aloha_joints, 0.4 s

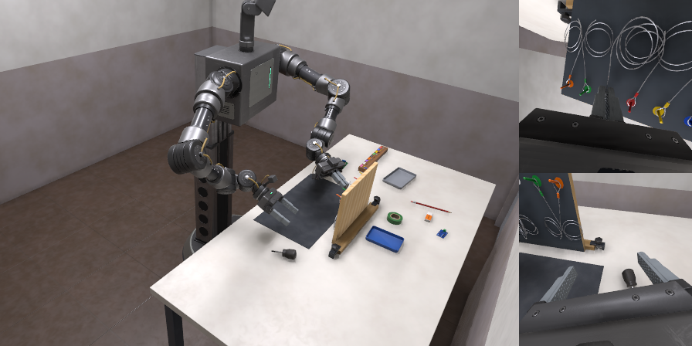R joints 55 70 -121 124 58 -42 -140, 488 -406 124, 91 0 -41, 11 -96 25, 110. L joints 82 -9 -125 82 10 -60 -71, 616 -192 187, 83 -49 -26, 51 86 0, 3. Torso joints 789. Base. Camera 875 -1486 1031, -37 76 -54, 88 47 6
[1.423, -0.160, -2.173, 1.427, 0.178, -1.050, -1.241, 0.03, 0.964, 1.225, -2.118, 2.161, 1.017, -0.728, -2.437, 1.00, 0.789, 0.000, 0.000, 0.000]

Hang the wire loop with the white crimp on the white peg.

[1.403, -0.174, -2.175, 1.337, 0.173, -0.982, -1.234, 0.00, 0.964, 1.225, -2.118, 2.161, 1.017, -0.727, -2.437, 1.00, 0.790, 0.000, 0.000, 0.000]
